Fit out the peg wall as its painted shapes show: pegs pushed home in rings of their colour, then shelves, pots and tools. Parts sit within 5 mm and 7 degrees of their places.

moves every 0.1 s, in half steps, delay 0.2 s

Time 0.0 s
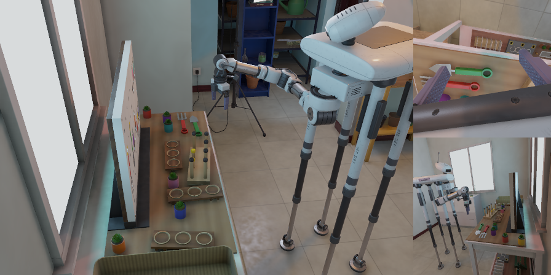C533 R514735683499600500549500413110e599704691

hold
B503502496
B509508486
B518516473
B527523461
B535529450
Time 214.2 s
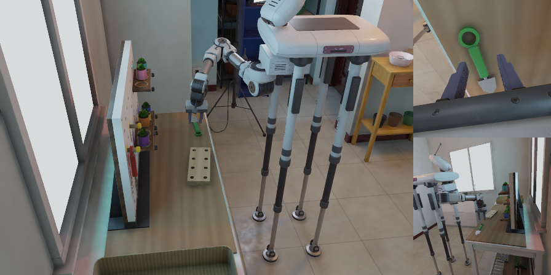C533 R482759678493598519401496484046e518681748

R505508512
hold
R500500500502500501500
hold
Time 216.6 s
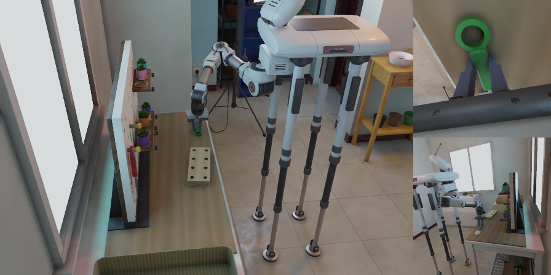C533 R483773682496597522402500481021e517687749

R492452453490510506500
R488450436483516512500
R484450425478520516500
R482450417478522518500e472508481
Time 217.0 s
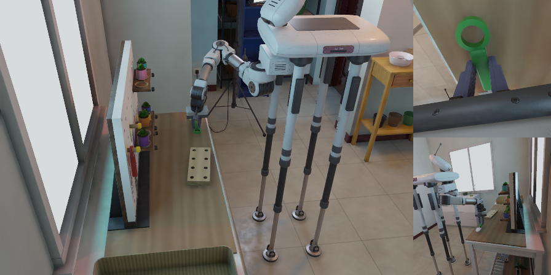C533 R481765675493598517401496487021e515684747

R480450411475522519500e467510477
R477452408475522519500
R477452408475522519500
R477452405476522517500
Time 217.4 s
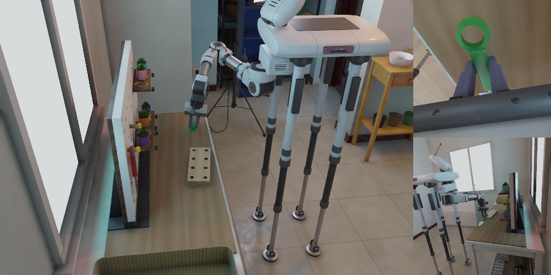C533 R477752654480598500402480508021e507685742

R477452403476522517500
R476454402475522519500
R475454404475522519500
R475454404477522520500
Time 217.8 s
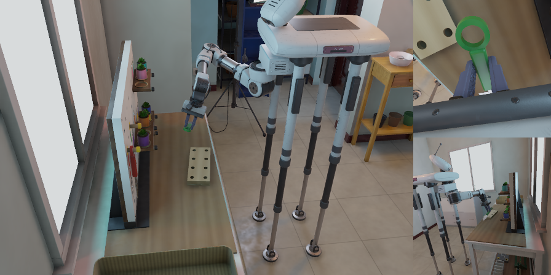C533 R472743636468594489407472526021e497683730

R477456405477522520500
R476458407475522519500
R475458409475522519500
R474458410475522519500
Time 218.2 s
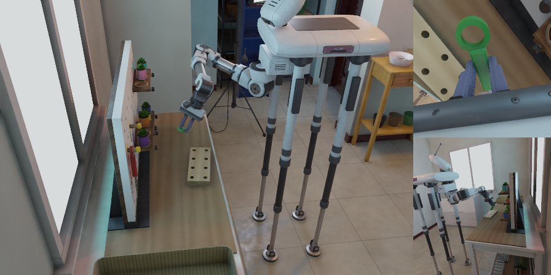C533 R467733615453586479418466546021e487680715

R473458412475522519500
R473460417476522517500
R474462419475522519500
R475464422477522520500
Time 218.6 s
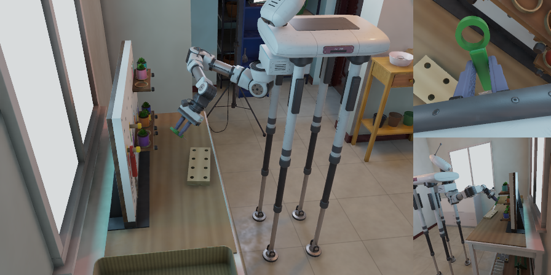C533 R461724595438574473432467565021e480678697

R475464425477522520500
R475464429475522519500
R475466435475522519500
R474468440478522518500
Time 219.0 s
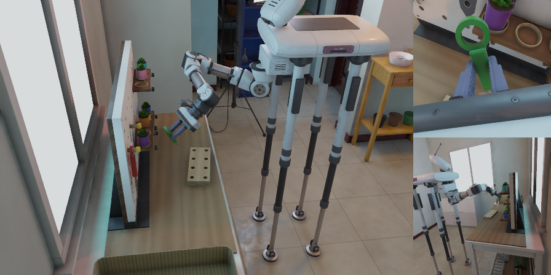C533 R455717578424559473449472581021e477677679

R474470444478520518500
R475470452475520519500
R474472458475522519500
R473474466475522519500
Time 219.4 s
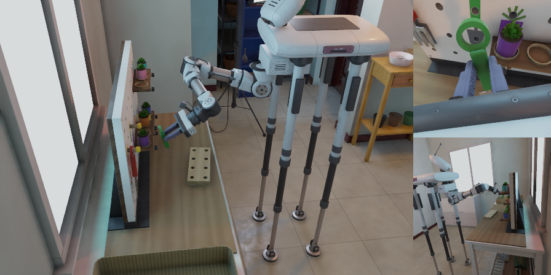C533 R448709564412542478469483593021e477678664

R472478472478522518500
R464480482481518515500e510494463
R461480489485514512500e512478477
R464486495e507482490
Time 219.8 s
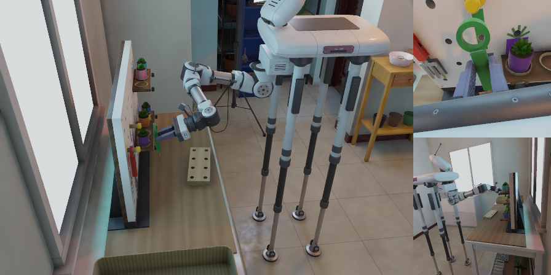C533 R443705558405529486484495599021e479679653

R471494499497502501500
R484498501
hold
hold
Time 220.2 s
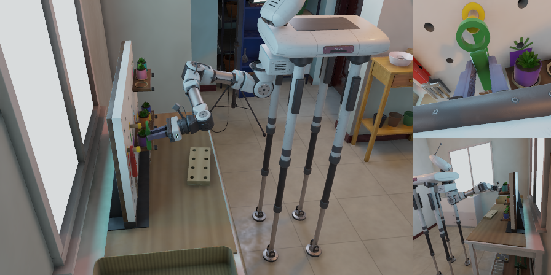C533 R435702558404524489489500599021e480677652

hold
R488498496
R476498494499498502500
R461500493
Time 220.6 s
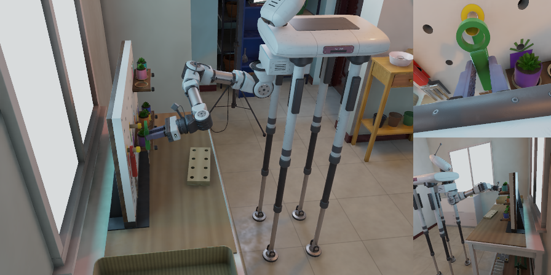C533 R434702557404524489489500599021e480677652

R451502495
R460504495
R473508495500500500525
R486506497
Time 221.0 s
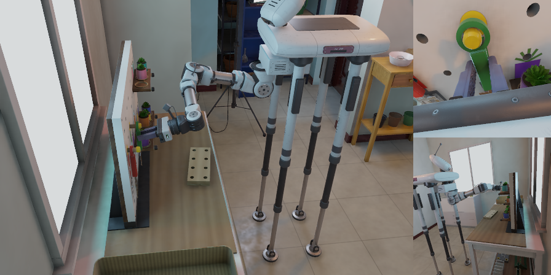C533 R425702556404524488488501599021e479678652

R496504500
hold
hold
hold
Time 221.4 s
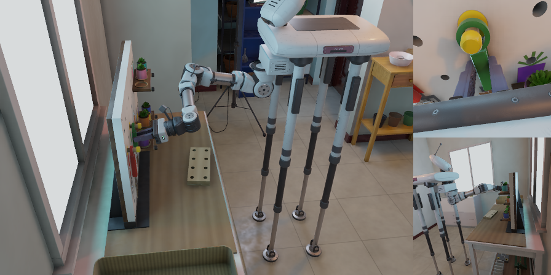C533 R424703556404524488488501599035e479679652

hold
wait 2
R509498500
R521498502
R542496506
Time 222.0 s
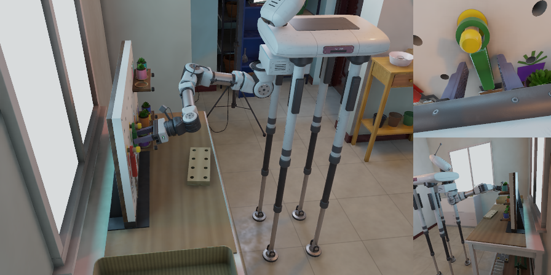C533 R424703556404524488488501599046e479679652

R561496508
R578496510e505484498
R589498510500500500540e508480493
R596492511500500500540e508484488
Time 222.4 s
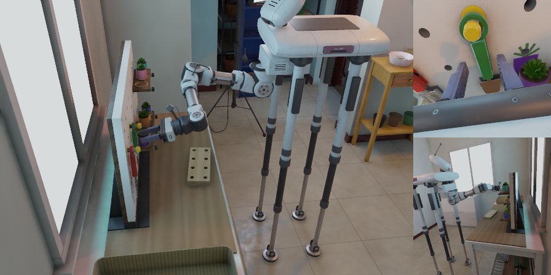C533 R435703557404524488488501599046e480677653

R594486510500502500540e508486484
R583486509500502500540
R568488508500500500540
R548490507500500500540
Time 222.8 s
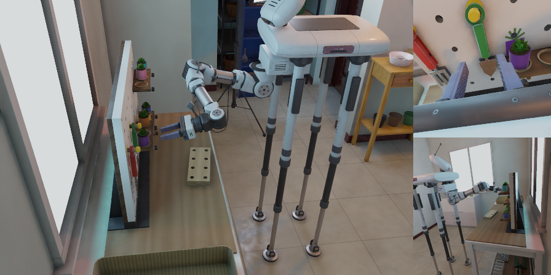C533 R455701559404523488488501599059e481674650

R529494504500500500530
hold
R503500499
R500500500
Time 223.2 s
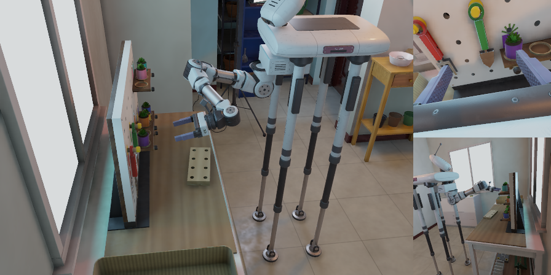C533 R464699560403523488488501599110e482673648

hold
hold
hold
hold
